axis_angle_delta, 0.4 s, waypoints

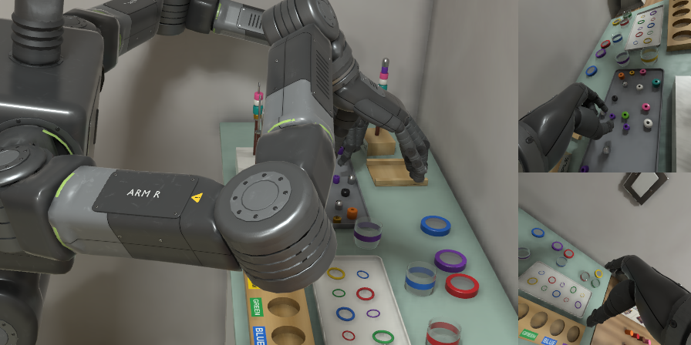R 471 -98 1055, 0 0 -100, 100 0 0, 96, tips 15 -12 123, 21 106 124, 4 106 125, -13 107 122, -28 104 102. L 519 376 817, -13 -11 -98, -65 76 0, 10, tips 15 -29 124, 15 -64 125, 7 -44 74, -10 -40 66, -21 -39 59. Base. Camera 235 -1071 1584, 8 87 -48, 100 -7 4

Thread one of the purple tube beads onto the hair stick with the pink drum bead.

right position: 0.0 0.0 0.0
left position: 0.5 -0.9 -3.0; rotation: -0.05 0.76 -0.65 0.1; gripper: 1.0; thumb: 0.0 0.1 0.0; index: 0.0 0.0 0.0; middle: 0.0 0.0 0.0; ring: 0.0 0.0 0.0; little: 0.0 0.0 0.0
base: 0.0 0.0 0.0
